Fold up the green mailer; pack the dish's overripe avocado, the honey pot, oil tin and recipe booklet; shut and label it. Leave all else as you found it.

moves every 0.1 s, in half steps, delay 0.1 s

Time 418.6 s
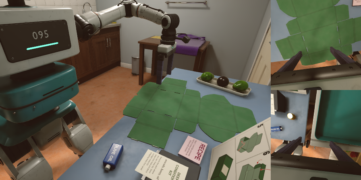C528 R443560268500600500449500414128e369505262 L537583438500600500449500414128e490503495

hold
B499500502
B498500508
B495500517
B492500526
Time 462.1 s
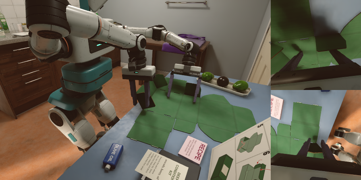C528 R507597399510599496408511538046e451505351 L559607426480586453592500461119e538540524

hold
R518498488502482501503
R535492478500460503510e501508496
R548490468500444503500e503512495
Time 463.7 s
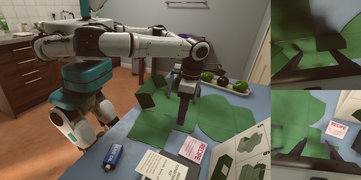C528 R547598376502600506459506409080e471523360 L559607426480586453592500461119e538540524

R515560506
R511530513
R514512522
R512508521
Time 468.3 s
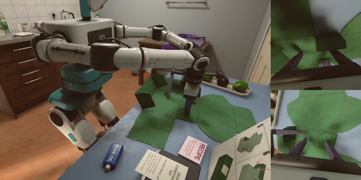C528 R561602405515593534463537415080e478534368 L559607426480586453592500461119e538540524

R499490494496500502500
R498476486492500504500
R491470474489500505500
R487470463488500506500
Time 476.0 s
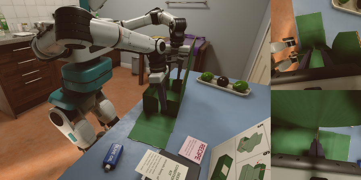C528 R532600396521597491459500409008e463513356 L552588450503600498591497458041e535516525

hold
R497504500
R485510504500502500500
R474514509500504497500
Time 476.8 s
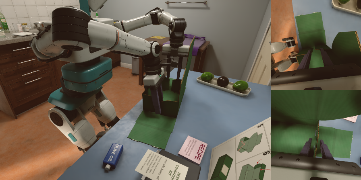C528 R527603397521597491458501409038e461513354 L552588450503600498591496458041e535516525

R502502501
hold
hold
hold
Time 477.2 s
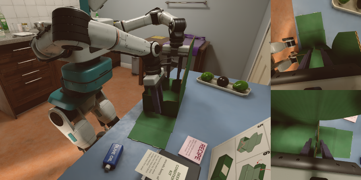C528 R527603397521597491458501409030e461513354 L552588450503600498591496458041e535516525

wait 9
R503500500
hold
hold
L498500503503500502526
L496480502
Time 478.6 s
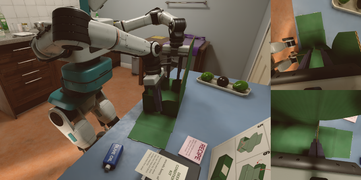C528 R527603397521597491458500409002e462513354 L552588450503600498591496458041e535516525

R500500500 L490476503498498499500
L485484507498496496500
R499500502500500500500 L489498505
R500500500500500500516 L497508500e497494500
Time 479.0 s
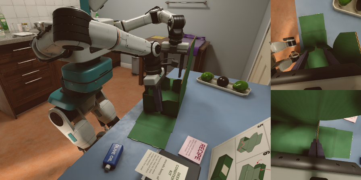C528 R527602397521597491458500409002e462513355 L550584451504600498591496460067e534514526

L500518500
L500520500
L500516500
L501514498500500500491
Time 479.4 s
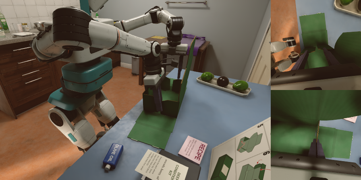C528 R527602397521597490458500409002e461513355 L549586451504600498592496460067e534513526

L500518500500500503500
L500522500
L503524500
R503502500500500500482 L506526499502500504500
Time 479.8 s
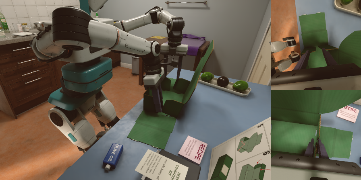C528 R527602397521597491458500409018e461513355 L550587451503600498592496460058e534514526

hold
hold
hold
hold
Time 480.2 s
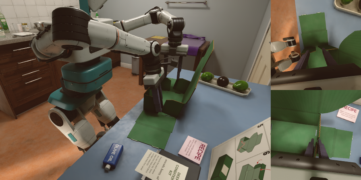C528 R527602397521597491458500409018e462513355 L550587451503600498592497460057e534514525

hold
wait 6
R503502500502500501528
hold
hold
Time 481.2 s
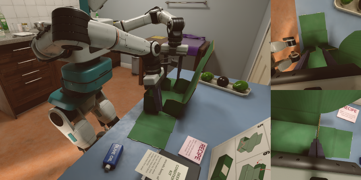C528 R527602397521597491459500409002e461513355 L550587451503600498592496460057e534514525

hold
hold
hold
R511500495503500507500
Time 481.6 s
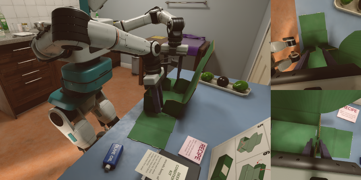C528 R527602397521597491458501409030e461513354 L550587451503600498592496460057e534514525

R525494489506500519500
R533488485512500528500
R536486484515498530500
R528488488511498523500
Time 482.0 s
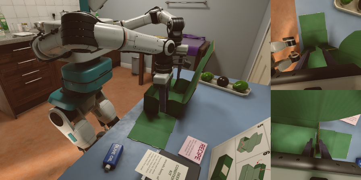C528 R532600395506600497458500409030e465516357 L550587451504600498592496460057e534514525

R515496496505500511500
hold
hold
R504502498500500500470
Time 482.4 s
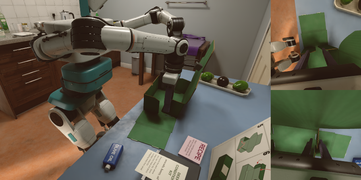C528 R535598394498600501459500409030e470518361 L550587451504600498592496460057e534514526

hold
hold
hold
hold
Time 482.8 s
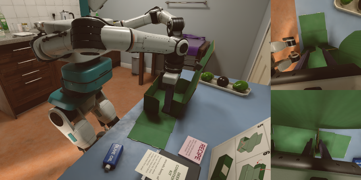C528 R535598394498600501459500409022e470518361 L550587451504600498592496460057e534514526

hold
hold
hold
L506518499496500492507
R503504500498500499500 L508512499493500483500
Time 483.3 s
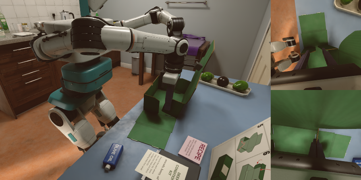C528 R535598394498600501459500409002e470518361 L550587451504600498592496460057e534514526

R500506500497500490500 L506512499495500487500
R496510502493500483500 L499514502
R494512501491500479500e476478483
R494514501489500477500
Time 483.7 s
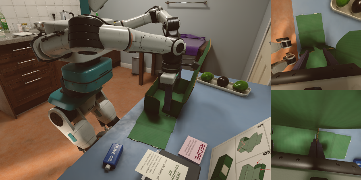C528 R534599394505600498459500409002e468517359 L551586450512599494591486460064e533513528

R494512501491500479500
R494510501493500483500
R497506500497500490500
hold
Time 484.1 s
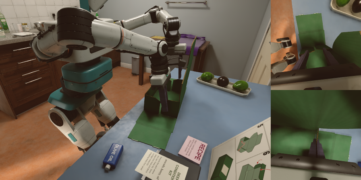C528 R533601395521597491459500409002e463513356 L551586450512599494591487460064e533513528

R500502500
hold
hold
hold
L498518503504500505500
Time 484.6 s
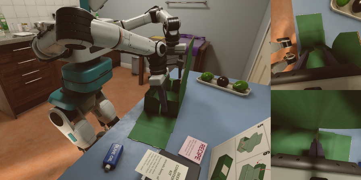C528 R533601395522597490459500409002e463513356 L551586450512599494591487460064e534513528

L499522502506500512500
L499524502507500515500
L498524503505500511500
L498522503504500505500
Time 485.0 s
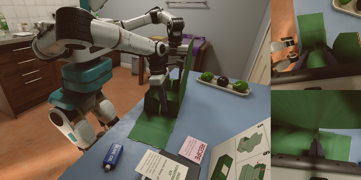C528 R533601395522597490459500409002e463513356 L551587450504600498592495460064e534515525

R502502501500500500528
hold
hold
hold
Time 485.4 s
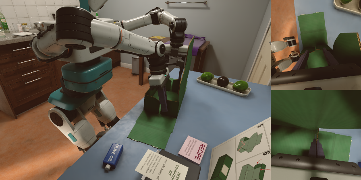C528 R533601395522597490459500409003e463513356 L551587450501600499592498460064e534515524

hold
hold
R500502500
R487504505502500501500
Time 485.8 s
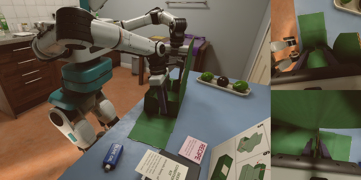C528 R533602395522597490459500409030e463513356 L551587450502600499592498460064e534515524

R475506511502500504500
R481504509
hold
hold
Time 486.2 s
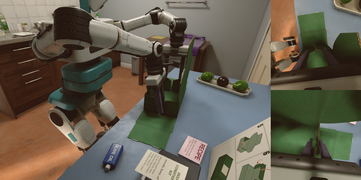C528 R529602397521597491459500409030e462513355 L551587450502600499592498460064e534515524

R500500500500500500470
hold
hold
hold
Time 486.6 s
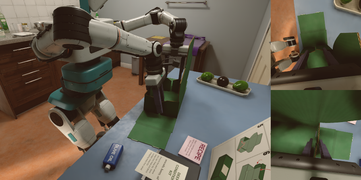C528 R529602397521597491459500409022e462513355 L551587450502600499592498460064e534515524

hold
hold
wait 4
L489492509501502498500
L482466519500508497483
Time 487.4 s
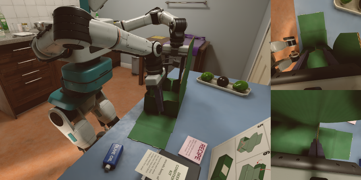C528 R529602396521597491459500409002e462513355 L551587450502600499592498460064e534515524

L495460534492532497500
R500502500 L514474549486558495467
L525494557485570494500
L528504557485572494483e484528584
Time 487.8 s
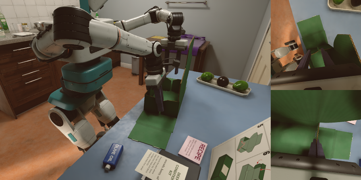C528 R529602396521597491459500409002e462513355 L550581457503600493580493440035e533515536

L529510555486572495500e480530579
L531514559486572495491e479534571
L533524568485572494500
L536534577485572494500
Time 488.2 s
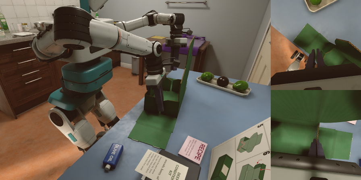C528 R529602397521597491459500409002e462513355 L557583470500598480537482409007e529522553

R500502500503500500500 L540546585486572492500
R501502498506500499500 L541556591487570493492
R501502498507500497500 L537570583487564493500
R500502497508500496500 L528578564489554495500
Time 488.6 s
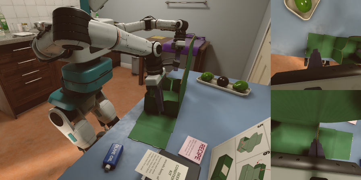C528 R529602396521597492459502409002e461513354 L565592488491595471486470406000e523531566

R498502499507500497500 L512570531495532497500e498516503
R498502499507500497500 L500552500
R500502500 L497526490
hold
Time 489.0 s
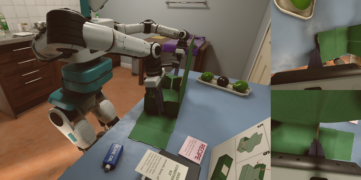C528 R529602396523597497460507409002e458514352 L568607496486594469462466414000e522536567

hold
hold
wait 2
L499498502
hold
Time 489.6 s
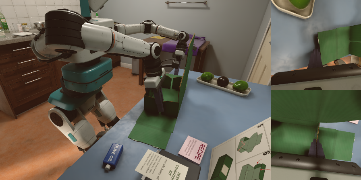C528 R529602396524597497460507409002e458514351 L568608496486594469462466414000e522536567

hold
hold
L494498491
L491494486
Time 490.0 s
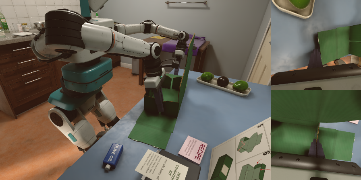C528 R529602396524597497460507409002e458514351 L567607496486594469462466414000e522536567

R500502500499500502500 L492484487
L494474491
R500502503496500502500 L493464485496500502500
R502502504495500504500 L491454479490500503500
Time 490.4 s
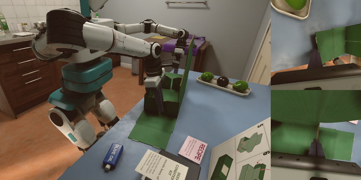C528 R529602396523597496460505409002e459514352 L566603493486594469462466414000e522535567

R502502504495500504500 L487444471485500504500
R502502504496500502500 L483436466482498504515
L478436459478496504500
L473440451473494500540
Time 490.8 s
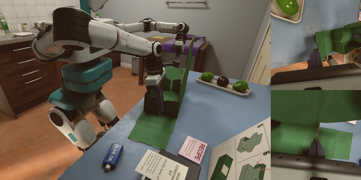C528 R529602396521597491460500408002e461513355 L563591487485590459464456418000e521534568

L467448437471492496500
L460458425473490493532
L461478428477488491500e480496520
L464496437478486489521e482502519
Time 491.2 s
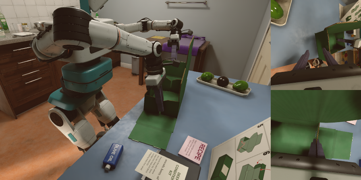C528 R529602396521597491460500408002e462513355 L556580473492580441467442426063e517534573

L467510439481486489500e487512515
L469518441484486488504e495508504
L471522445489490492500
L473522451496496495500
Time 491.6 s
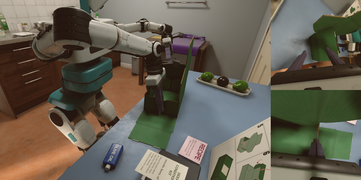C528 R529602397521597491460500408002e462513355 L548582460505572431470435430086e515535576

L478524455502500497500
L480524456508500496497
L482526460511500495500
L486530465515502493486
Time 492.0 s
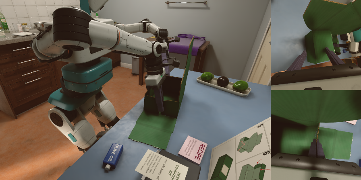C528 R529602396521597491460500408002e462513355 L544587450508573433469438428084e520535570

L491530479528502488500
L497524493542500483492
L499532502547500482500
L500538500546500484491
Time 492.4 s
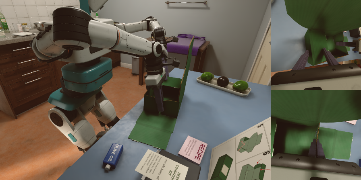C528 R529602396521597491460500408003e462513355 L542591447516585450463458417064e528530558

L504532505539500484500
L502534504532500486493e519474425
L505536506528500488500
L504538505524500490496
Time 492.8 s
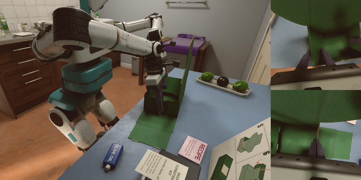C528 R529602396521597491460500408003e462513355 L542597448527593475460487409049e534523540

L505538506517500493500
L503534507512500497490
L506520512507500497480
L507508515502502501463
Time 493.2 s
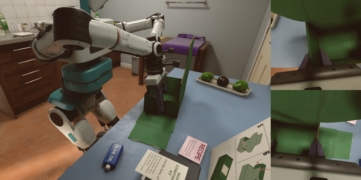C528 R529602396521597491460500408003e462513355 L544604450532594487461501408028e536523530

L507502517
L503498512
L503494510
L501492506
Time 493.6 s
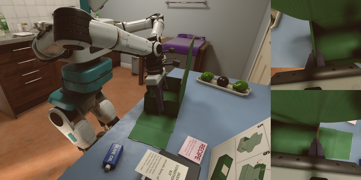C528 R529602397521597491460500408003e462513355 L545604453532594487460500408008e535523534

L500494500500500500500
hold
hold
L500506500499500502507
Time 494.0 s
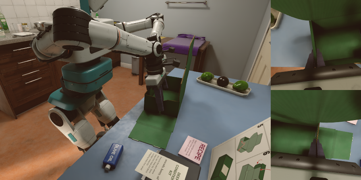C528 R529602397521597492460501408002e462513355 L545603453532594488460501408008e535523533

L500516500
L499520502499500502500
L499522502
R501502498500500500500
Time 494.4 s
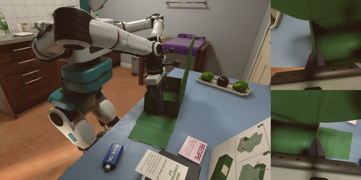C528 R529602397521597491460500408002e462513355 L545604453532594486460500408009e535524534

L499520502502500501511
L499514502
L503488500
L502466501
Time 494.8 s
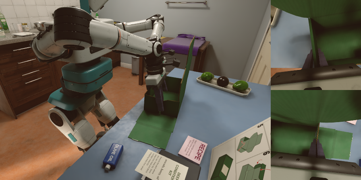C528 R529602397521597491460500408002e462513355 L545606453531594487460501408020e536525533

L502450501
L500432500
L500418500
L502422501e487458508
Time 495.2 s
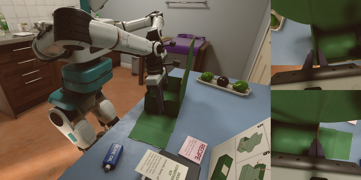C528 R529602397521597492460501409002e462513355 L545594453531594487460500408020e534520535

L505436503502500501500
L523462506513500507500
L536484508521500512500
L525504506517500510500
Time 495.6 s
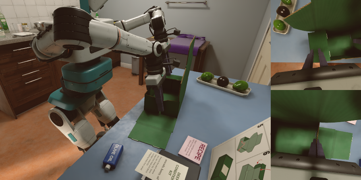C528 R529602397521597491460500409002e462513355 L548582454528596492460504408020e532513535

L509516501
L500522500
L500522500
L500522500
